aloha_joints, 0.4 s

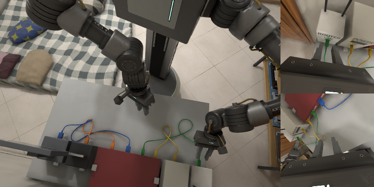R joints 113 -12 -115 102 -47 -4 40, 462 128 188, 25 28 -93, -23 -91 -34, 29. L joints 86 68 -114 121 -42 -51 -38, 509 441 90, 62 18 -77, 27 -96 0, 29. Torso joints 757. Base. Camera 632 200 885, -31 -16 -94, -45 89 0
[1.496, 1.193, -1.993, 2.120, -0.730, -0.885, -0.668, 0.26, 1.967, -0.209, -2.015, 1.775, -0.817, -0.077, 0.705, 0.26, 0.757, 0.000, 0.000, 0.000]

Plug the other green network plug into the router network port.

[1.753, 1.196, -2.034, 2.441, -1.243, -0.875, -0.133, 0.26, 1.967, -0.210, -2.015, 1.772, -0.817, -0.076, 0.704, 0.26, 0.757, 0.000, 0.000, 0.000]
